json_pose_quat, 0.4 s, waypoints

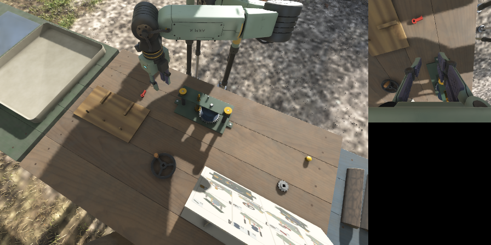R 622 -106 957, 0 0 -100, -90 43 0, 38. Base. Camera 989 116 1496, -39 -14 -91, -29 96 -2
{"arm": {"position": [0.622, -0.106, 0.957], "rotation": [0.000, 0.534, -0.845, -0.002], "gripper": 0.038}, "base": [0.000, 0.000, 0.000]}

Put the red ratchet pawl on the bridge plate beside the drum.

{"arm": {"position": [0.624, -0.146, 0.933], "rotation": [0.001, 0.793, -0.609, 0.000]}}
